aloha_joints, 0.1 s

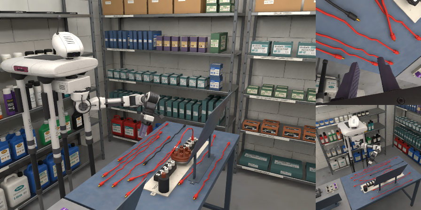R joints -49 87 71 96 -110 -96 -98, 736 -55 198, -12 -40 -91, 75 -64 18, 32. Torso joints 675. Base. Camera 1472 -1234 835, -45 84 -31, 88 47 -1
[-0.863, 1.514, 1.247, 1.670, -1.921, -1.678, -1.709, 0.29, 0.675, 0.000, 0.000, 0.000]

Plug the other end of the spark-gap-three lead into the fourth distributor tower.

[-0.770, 1.456, 1.278, 1.608, -1.944, -1.615, -1.818, 0.29, 0.677, 0.000, 0.000, 0.000]
